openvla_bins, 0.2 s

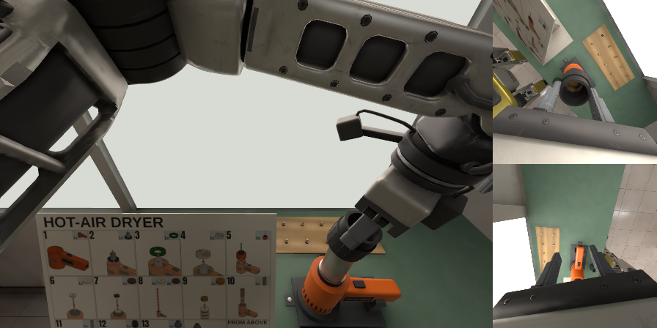R 414 56 307, 0 79 61, 30 58 -76, 54. L 168 93 289, -12 71 69, 77 -37 51, 52. Base. Head 9 37. Camera 1362, 0 -80 -61

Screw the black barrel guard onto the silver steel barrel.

128 128 128 128 128 128 125 126 128 130 115 147 131 109 128 128 128 128 128
